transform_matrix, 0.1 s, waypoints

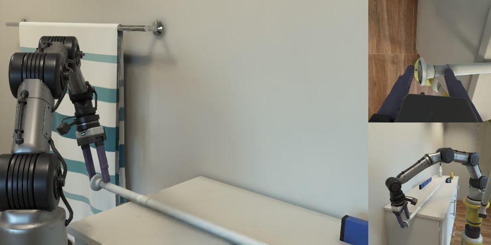R 381 332 26, 0 -31 -95, 0 -95 31, 50. Camera -327 -626 447, 72 66 -22, 68 -73 1
matrix: 1.000 -0.002 0.001 0.381 -0.001 -0.951 -0.308 0.332 0.002 0.308 -0.951 0.026; gripper: 0.050

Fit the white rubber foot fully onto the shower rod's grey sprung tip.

matrix: 1.000 0.000 0.001 0.380 0.000 -0.951 -0.308 0.329 0.000 0.308 -0.951 0.022; gripper: 0.048
